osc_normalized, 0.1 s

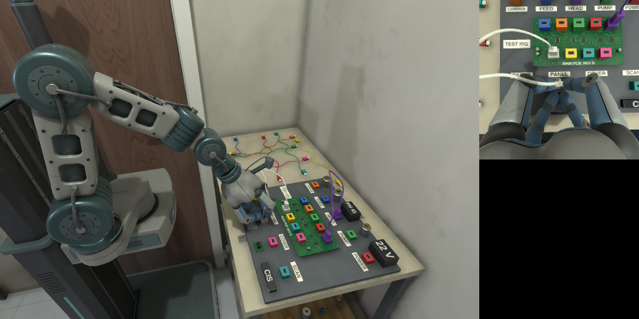R 430 -119 48, 46 -2 -89, -64 -70 -32, 14, tips 0 -20 156, 21 0 157, 0 13 154, -13 0 153. Base. Camera 295 -598 562, 14 82 -56, 98 -20 -5

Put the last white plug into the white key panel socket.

[0.002, 0.001, -0.009, 0.000, 0.000, 0.000, 0.87, 0.000, 0.000, 0.000, 0.000, 0.000, 0.000, 0.000, 0.000, 0.000, 0.000, 0.000, 0.000, 0.000, 0.000, 0.000]
